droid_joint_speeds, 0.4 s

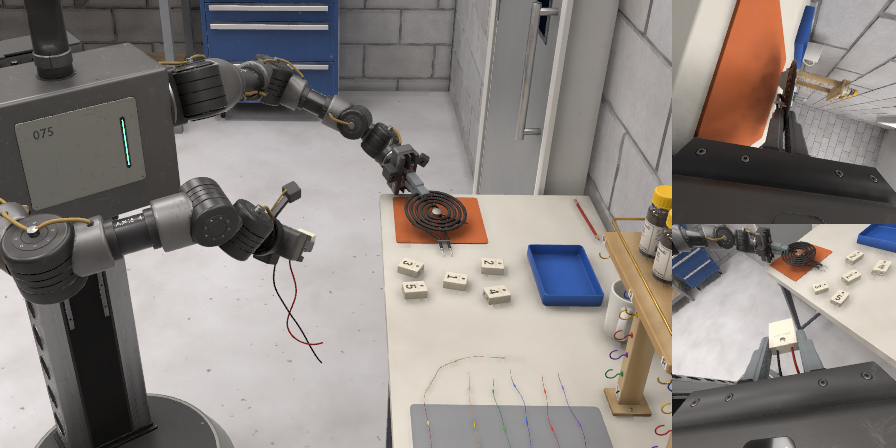R joints 85 -9 -80 74 -52 23 -112, 419 262 174, -39 72 -57, 91 41 -10, 35. L joints 113 134 -129 89 -11 44 -35, 258 703 49, 96 -16 -21, 21 -3 98, 5. Torso joints 708. Camera 1443 -381 952, -69 49 -52, 58 82 0

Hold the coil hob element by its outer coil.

[0.00, 0.00, 0.01, 0.01, 0.00, 0.00, 0.01, 0.85, -0.12, 0.03, 0.23, 0.14, -0.09, -0.05, 0.08, 1.00, -0.003]
